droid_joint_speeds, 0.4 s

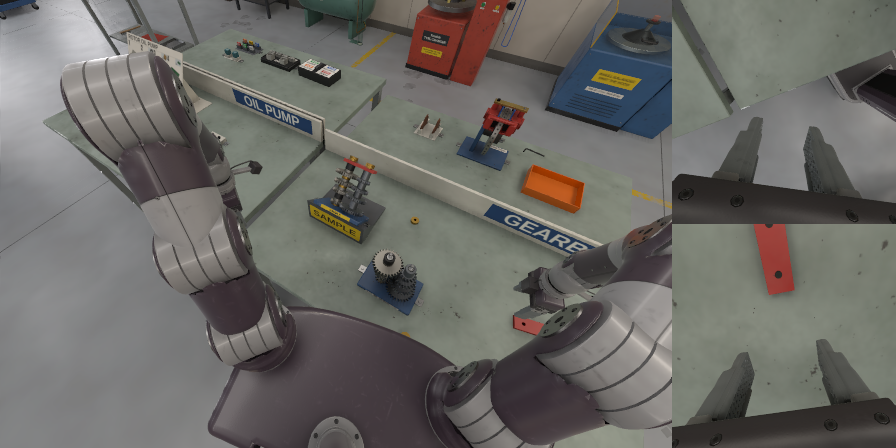R joints 33 30 35 90 2 25 -124, 380 -395 958, 0 1 -100, -100 1 0, 66. L joints 40 22 -2 125 -1 36 93, 312 401 1103, -1 0 -100, -73 -68 1, 44. Torso joints 820. Base. Camera 9 22 1683, 52 17 -83, 31 -95 0

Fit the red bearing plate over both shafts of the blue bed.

[0.41, 0.70, -0.21, -0.70, 0.00, 0.21, -0.41, 0.30, 0.00, 0.00, 0.00, 0.00, 0.00, 0.00, 0.00, 0.53, 0.000, 0.000, 0.000, 0.000]
